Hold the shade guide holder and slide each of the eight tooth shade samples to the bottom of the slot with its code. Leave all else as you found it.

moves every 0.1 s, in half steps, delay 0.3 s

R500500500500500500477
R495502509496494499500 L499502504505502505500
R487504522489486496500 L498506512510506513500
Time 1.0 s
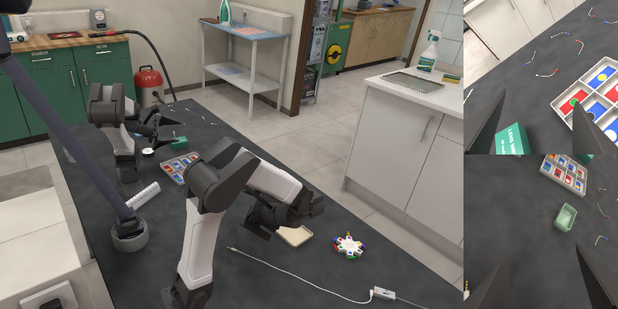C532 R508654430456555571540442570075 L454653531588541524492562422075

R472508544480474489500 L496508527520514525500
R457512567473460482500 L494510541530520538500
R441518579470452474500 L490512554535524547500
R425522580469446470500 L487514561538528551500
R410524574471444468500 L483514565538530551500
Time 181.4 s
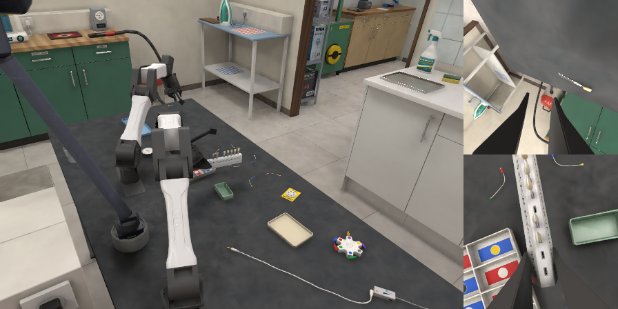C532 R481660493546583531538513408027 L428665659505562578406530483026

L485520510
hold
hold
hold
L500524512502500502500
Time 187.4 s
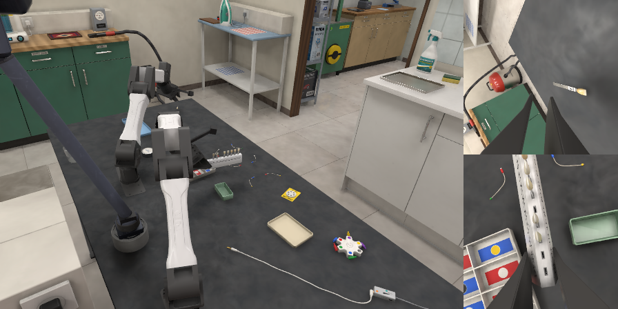C532 R481660493546583531538513408027 L434667659502563578451569446018

L498506484495538551500
L496508484493538551500
L492510487493538551500
L490512487493538551500
L490514489493538551500
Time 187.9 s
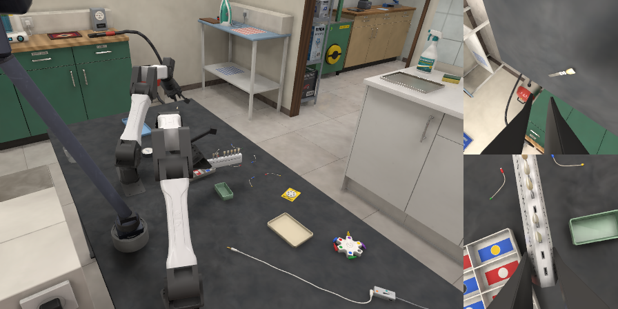C532 R481660493546583531538513408027 L433666655499565576413536468018

L491512491494532543500
L491510493495526535500
L493508495496520525500
L495506497497514519500
L497504496
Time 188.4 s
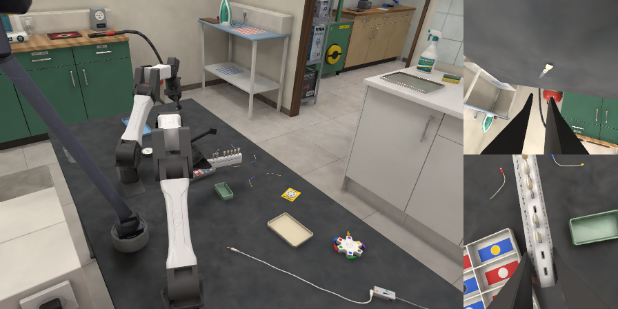C532 R481660493546583531538513408027 L431668653495567574400501493018

hold
hold
L498504498499494492508
L498504500501486482500
L505508503503476467500
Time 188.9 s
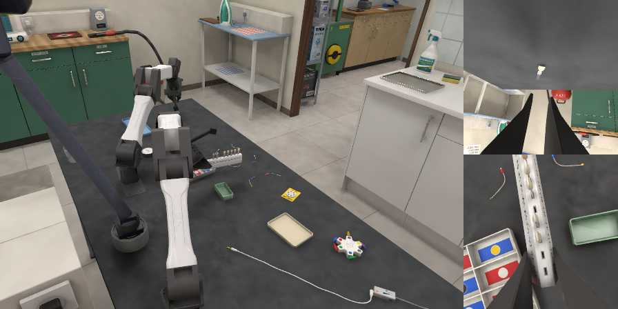C532 R481660493546583531538513408027 L431669653495567574400493499018

L505506509506468459500
L508504513507462452500
L510500513507462449500
L508498513507462449500
L506498513507462449500
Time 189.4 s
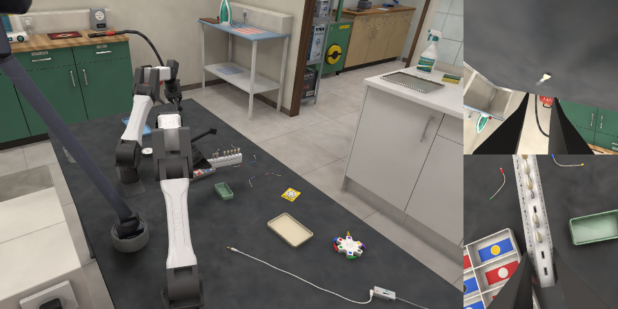C532 R481660493546583531538513408027 L431671654497567574403514483026

L506496513507462449500
L506494513505462449500
L504490514504462447500
L502488514504462447500
L500488514505464449500
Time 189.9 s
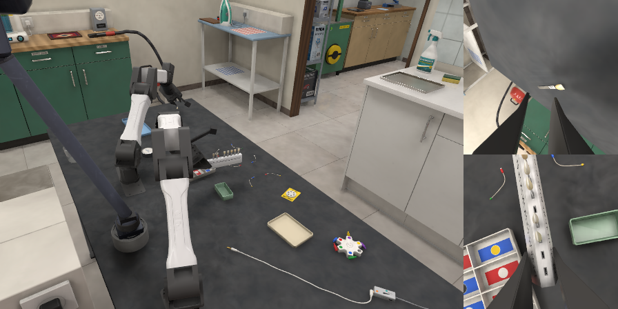C532 R481660493546583531538513408027 L433672656500565576425551457026

L498488514505464449500
L496488511504470455500
L495486509503476463500
L497488508502482473500
L497490508503488481500
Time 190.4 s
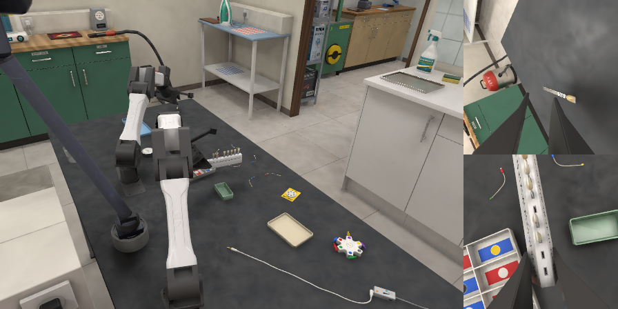C532 R481660493546583531538513408027 L432671659504563578471575441026

L499490506503494490500
hold
hold
hold
L506494499501506508492
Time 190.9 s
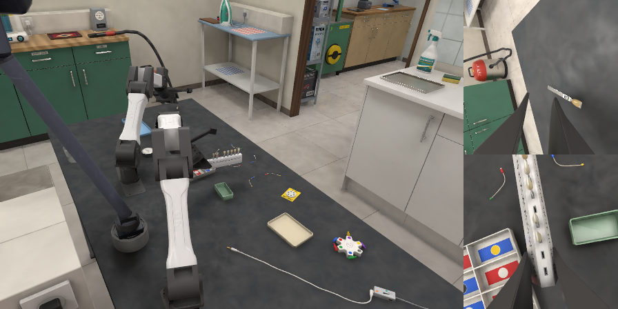C532 R481660493546583531538513408027 L432670660505562579486578439026

L512494498501512518500
L509492495499522533500
L508492489498530543500
L506494485497534551500
L502496484495536551500
L500494484496536553500
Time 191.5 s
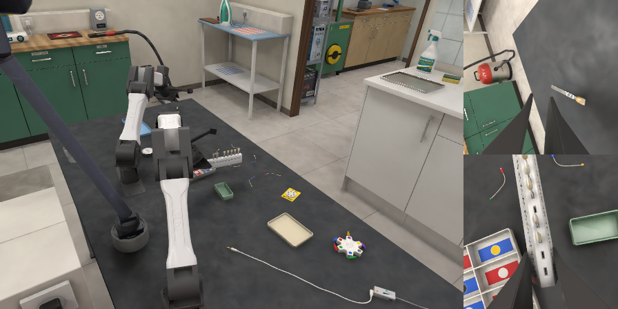C532 R481660493546583531538513408027 L433668660504562579470576442018

L499498482496538553500
L497504482495538551500
L496506484493538551500
L494508487493538551500
L490510489495538551500
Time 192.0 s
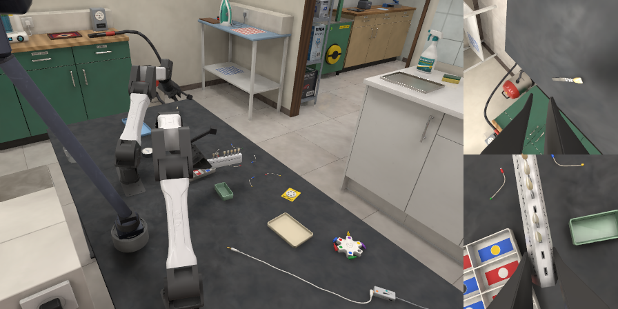C532 R481660493546583531538513408027 L434666656500564577427553456018

L490512489495538549500
L490514489493536550500
L491512491494532543500
L493510493495526535500
L495510495496520525500
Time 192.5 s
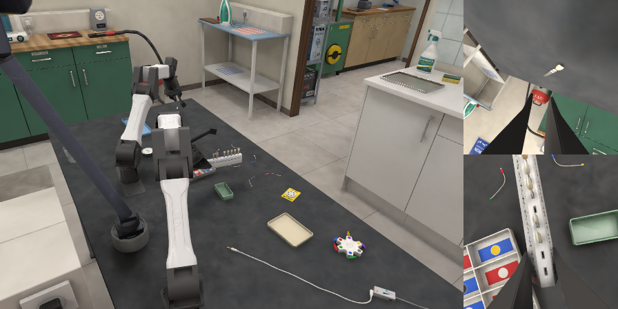C532 R481660493546583531538513408027 L433667654498566575404521479018

L495510495495514519500
hold
hold
hold
L496528513
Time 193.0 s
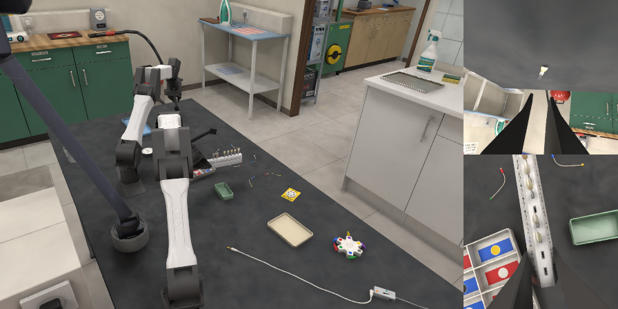C532 R481660493546583531538513408027 L431669653495567574400494499018

L494548527498500500500
L496550529500500500500
L499536522
L500522514
L499518508
